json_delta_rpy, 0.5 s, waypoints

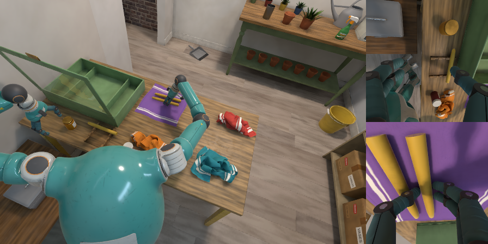R 631 -289 20, 15 30 -94, -87 50 2, 22, tips 0 -20 145, 12 18 146, -12 19 147. L 347 297 233, 12 -7 -99, 86 -49 14, 84, tips 0 52 146, 12 -50 147, -12 -50 147. Base. Camera -241 -169 1021, 56 -16 -81, -15 -98 9

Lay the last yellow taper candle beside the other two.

{"right": {"position": {"x": -0.2, "y": 0.1, "z": 29.3}, "grip": 0.19, "thumb": {"thumb_x": 0.0, "thumb_y": -0.2, "thumb_z": 0.6}, "index": {"index_x": 0.0, "index_y": 2.1, "index_z": 0.6}, "middle": {"middle_x": 0.0, "middle_y": 1.0, "middle_z": -1.0}}, "left": {"thumb": {"thumb_x": 0.0, "thumb_y": 0.0, "thumb_z": 0.2}, "index": {"index_x": 0.0, "index_y": -0.4, "index_z": 0.0}, "middle": {"middle_x": 0.0, "middle_y": -0.4, "middle_z": 0.0}}, "base": {"forward": -0.1, "left": 0.0, "turn_left": 0.0}}
